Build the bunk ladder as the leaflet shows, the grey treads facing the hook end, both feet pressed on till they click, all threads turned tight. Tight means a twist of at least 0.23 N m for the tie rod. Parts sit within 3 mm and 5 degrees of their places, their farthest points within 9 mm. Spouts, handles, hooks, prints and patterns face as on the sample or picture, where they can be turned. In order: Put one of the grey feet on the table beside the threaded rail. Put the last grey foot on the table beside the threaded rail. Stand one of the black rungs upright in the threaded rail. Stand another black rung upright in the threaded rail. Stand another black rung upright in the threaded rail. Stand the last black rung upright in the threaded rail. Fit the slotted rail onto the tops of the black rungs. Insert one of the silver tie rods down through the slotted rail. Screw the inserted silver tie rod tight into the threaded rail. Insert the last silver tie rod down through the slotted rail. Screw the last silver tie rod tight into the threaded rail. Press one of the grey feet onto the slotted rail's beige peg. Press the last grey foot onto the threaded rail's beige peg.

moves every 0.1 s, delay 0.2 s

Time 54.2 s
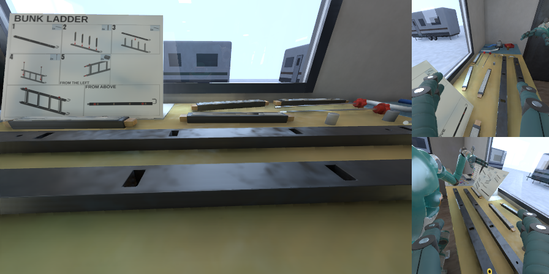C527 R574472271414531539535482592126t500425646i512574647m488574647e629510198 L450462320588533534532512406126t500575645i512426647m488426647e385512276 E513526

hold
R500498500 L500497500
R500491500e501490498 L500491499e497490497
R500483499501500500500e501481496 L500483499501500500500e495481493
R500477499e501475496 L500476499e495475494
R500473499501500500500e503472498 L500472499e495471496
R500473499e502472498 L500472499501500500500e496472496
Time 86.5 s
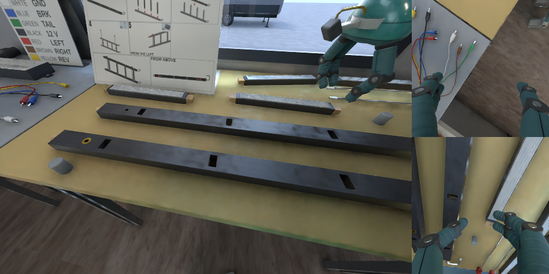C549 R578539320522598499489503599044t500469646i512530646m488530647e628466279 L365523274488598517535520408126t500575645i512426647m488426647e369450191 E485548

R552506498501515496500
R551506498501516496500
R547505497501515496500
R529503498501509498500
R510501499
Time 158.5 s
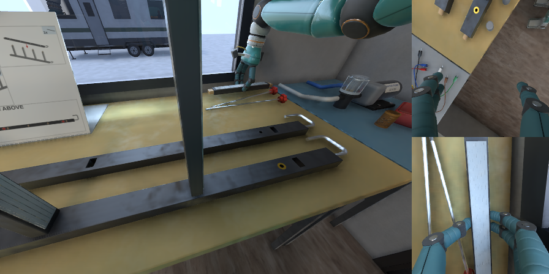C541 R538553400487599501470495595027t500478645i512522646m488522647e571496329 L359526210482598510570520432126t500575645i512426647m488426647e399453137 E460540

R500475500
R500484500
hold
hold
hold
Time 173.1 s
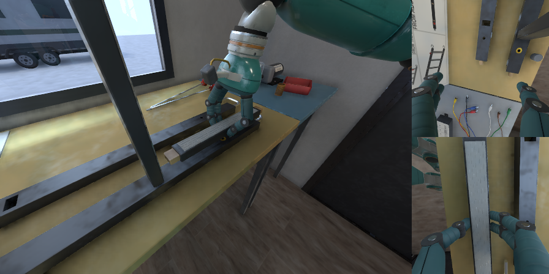C541 R512546318483598494435493575027t500477645i512521646m488521646e596504316 L359526210482598510570520432126t500575645i512426647m488426647e399453137 E460540

R507479506489500514500
R507479506489500514500
R507480506488500514500
R506482505488500513500
R506484505489500513500
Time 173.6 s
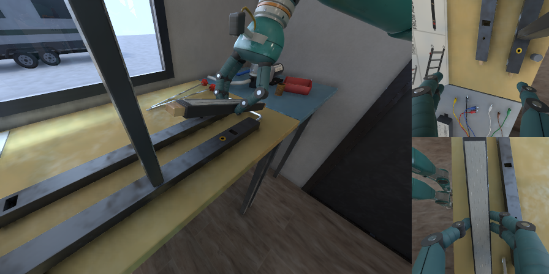C541 R515534320461588474436494577027t500477644i512521646m488521646e606502311 L359526210482598510570520432126t500575645i512426647m488426647e399453137 E460540

R506484505489500514500
R506485504488500514500
R505486504488500513500
R505487504489500513500
R504488504489500514500
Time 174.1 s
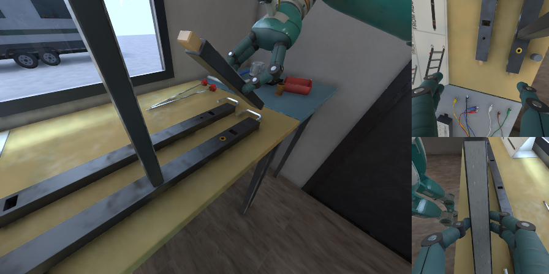C541 R517525322443570458437496578027t500477644i512521646m488521646e609506305 L359526210482598510570520432126t500575645i512426647m488426647e399453137 E460540

R504491503488500514500
R504493503488500513500
R503495503489500513500
R502498502489500514500
R502500501489500514500
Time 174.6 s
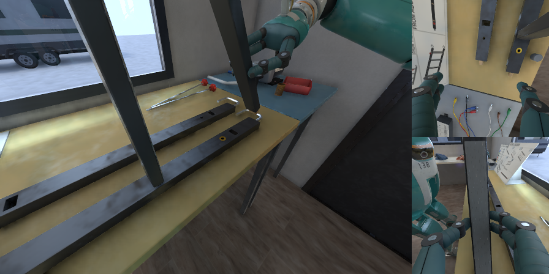C541 R519518324427540444439498579027t500477644i512521646m488521646e607515300 L359526210482598510570520432126t500575645i512426647m488426647e399453137 E460540

R502500501488499513500
R502500501488499513500
R501501501489500513500
R501501501489501514500
R501501501489500513500
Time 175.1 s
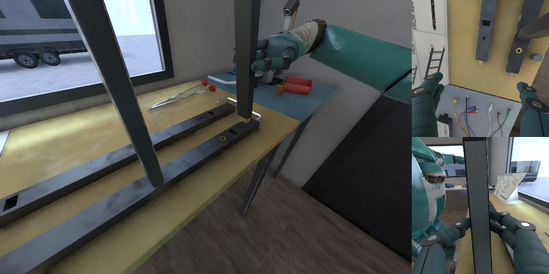C541 R520518325421507439438500579027t500477644i512521646m488521646e601524295 L359526210482598510570520432126t500575645i512426647m488426647e399453137 E460540

R501501501493500508500
hold
hold
hold
R498506499500499499500
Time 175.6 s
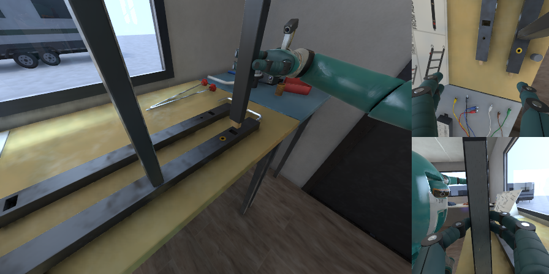C541 R520517325421487439439501579027t500477644i512521646m488521646e597528292 L359526210482598510570520432126t500575645i512426647m488426647e399453137 E460540

R496512499
R497511500
R499508500
R499506499
R500505500
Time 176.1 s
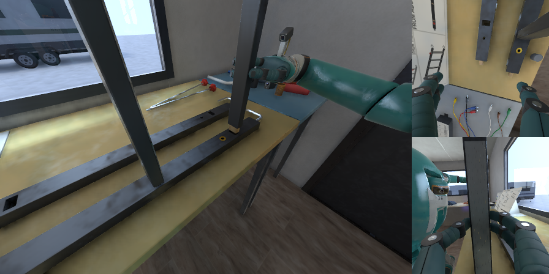C541 R519522325422488439438501579027t500477644i512521646m488521646e596529292 L359526210482598510570520432126t500575645i512426647m488426647e399453137 E460540

R500503500
hold
R500501500
hold
hold
R500503500
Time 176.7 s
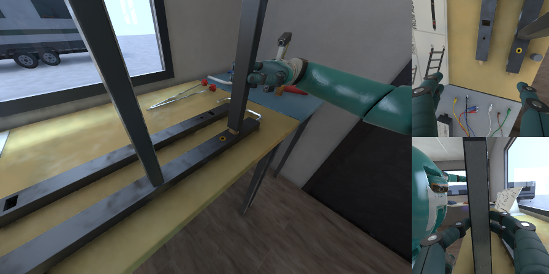C541 R519523325422488439438501579027t500477644i512521646m488521646e596530292 L359526210482598510570520432126t500575645i512426647m488426647e399453137 E460540

R500507500
R500509499
R500508499
R500508500
R499507500
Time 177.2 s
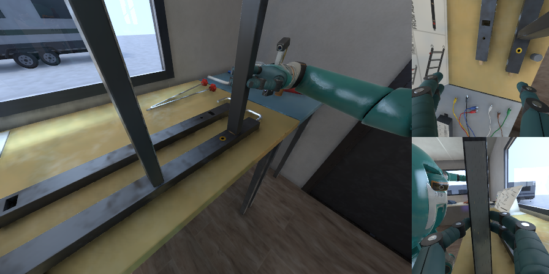C541 R519526325422488439438501579027t500477644i512521646m488521646e595530292 L359526210482598510570520432126t500575645i512426647m488426647e399453137 E460540

R499503499
R500500499t500525489i500479492m500480493
R500499500t500509497i500493498m500493498
Rt500499500i500501500m500501500
Rt500498500i500502500m500502500
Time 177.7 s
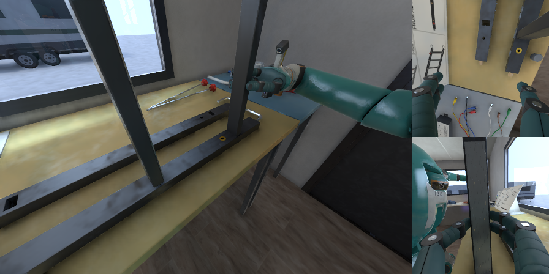C541 R519527325422488439438501579028t500476645i512522646m488522646e595530292 L359526210482598510570520432126t500575645i512426647m488426647e399453137 E460540

Rt500497500i500503500m500503500
Rt500496500i500504500m500504500
Rt500492500i500509500m500508500
Rt500494501
Ri500505500
Ri500502500
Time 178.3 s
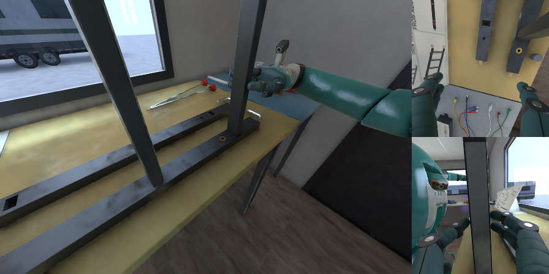C541 R519527325422488439438501579042t500470645i512529647m488528646e595530292 L359526210482598510570520432126t500575645i512426647m488426647e399453137 E460540

hold
hold
R511500509 L497511518498502498500t500492500i500509500m500508500
R521500518500500499500t500496500i500504500m500504500 L495524534495503496500t500488500i500512500m500512500
R521501522503500496500t500495500i500505500m500505500 L500534537494504496500t500488500i500511500m500512500
R515501520507500492500t500495500i500505500m500505500 L507537529495503497500t500491499i500511499m500511499
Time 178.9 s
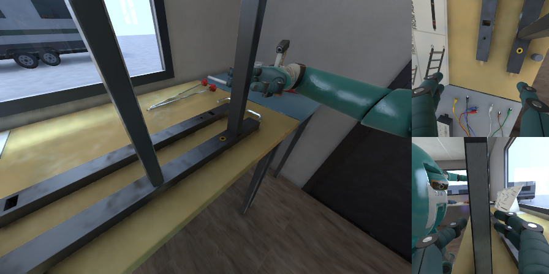C541 R522527327422488439438501579048t500467646i512532647m488532646e595528294 L358529215484598508569517430124t500571646i512431647m488430647e394462145 E460540

R508501514510500489500 L517540516496503497500t500493500i500511500m500511500
R501502509512500487500 L522539505497502498500t500494500i500511500m500511500
R497502507512500486500 L515524500498501499500t500494500i500512500m500512500
R496502507512500486500 L505509499t500493500i500512500m500512500
R496503507512500486500 Lt500493500i500512500m500512500
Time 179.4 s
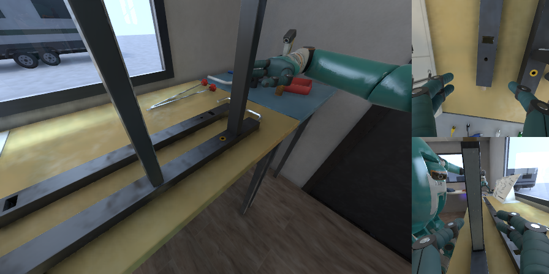C541 R527528336422513439438500579058t500462646i512537647m488537646e599520302 L365549225490599501566507425093t500558646i512448647m488448647e391476154 E460540

R496503507512500486500 L500500500t500492500i500505500m500505500
R495503507512500486500 Lt500492500i500505500m500505500
R495502507512500486500 Lt500491500i500504500m500504500
R495503506512500486500 Lt500491500
R495504507512500486500 Lt500499500i500504500m500504500
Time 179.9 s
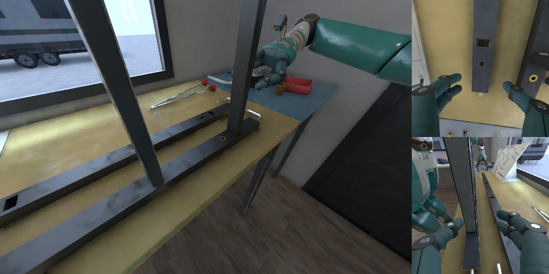C541 R525530340430546445438497578058t500462646i512537647m488537646e602512307 L365549225490600500566507425070t500547646i512460647m488460647e391476154 E460540

R495504507512500486500 Lt500487498i500513498m500513498
R495504507512500486500 Lt500497500i500503500m500503500
R495505507512500486500 Lt500485498i500509499m500509499
R494506508512500487500 Lt500503501i500494501m500494501
R494507508512500487500 Lt500503500
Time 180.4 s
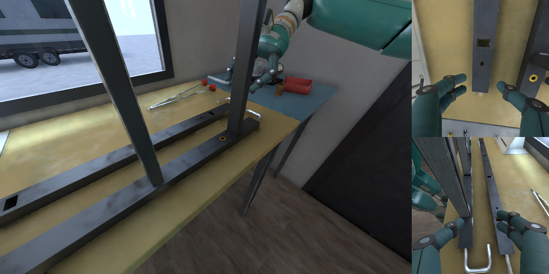C541 R523533344446573459437496577058t500462646i512537647m488537646e602505312 L365549225490600500566507425050t500536645i512469646m488469646e391476154 E460540

R494508509512501486500
R493509509512501486500 Lt500503500
R493511509512500486500
R493513510512500486500 Li500499500m500499500
R493514511512500486500
